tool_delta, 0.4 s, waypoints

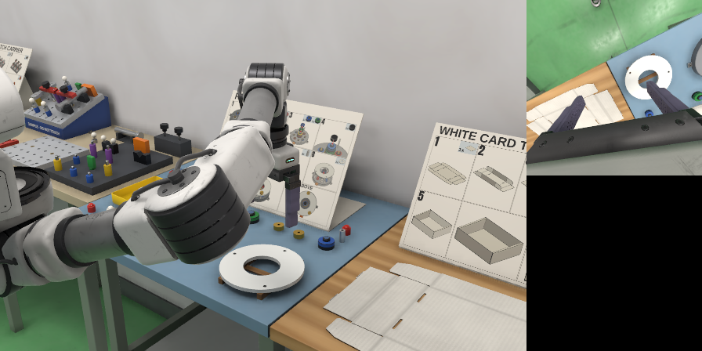R 3 441 911, 0 100 0, -62 0 78, 110. Base. Camera 668, -1 38 92, 100 2 0

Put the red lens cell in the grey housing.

B514520518
